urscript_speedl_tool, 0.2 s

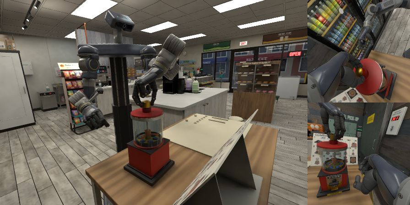R -198 228 560, 64 76 -12, 28 -38 -88, 8, tips 17 31 106, 18 64 108, 7 43 74, -10 40 66, -21 39 59. L -36 122 541, 0 100 -1, 97 0 24, 27, tips 15 -24 124, 24 -65 126, 6 -67 126, -10 -43 56, -22 -42 51. Base. Camera 1314, -1 22 98, 100 4 0

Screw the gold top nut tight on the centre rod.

speedl(in_tool([0.000, 0.000, 0.000, 0.00, 0.00, 0.00]), a=5) # right
rq_move(234) # right
set_thumb([0.000, 0.000, 0.000]) # right
set_index([0.000, 0.000, 0.000]) # right
set_middle([0.000, 0.000, 0.000]) # right
set_ring([0.000, 0.000, 0.000]) # right
set_little([0.000, 0.000, 0.000]) # right
speedl(in_tool([0.002, 0.000, 0.000, 0.02, 0.03, -0.91]), a=5) # left
rq_move(179) # left
set_thumb([0.000, 0.000, 0.000]) # left
set_index([0.000, 0.000, 0.000]) # left
set_middle([0.000, 0.000, 0.000]) # left
set_ring([0.000, 0.000, 0.000]) # left
set_little([0.000, 0.000, 0.000]) # left
set_base([0.000, 0.000, 0.00])
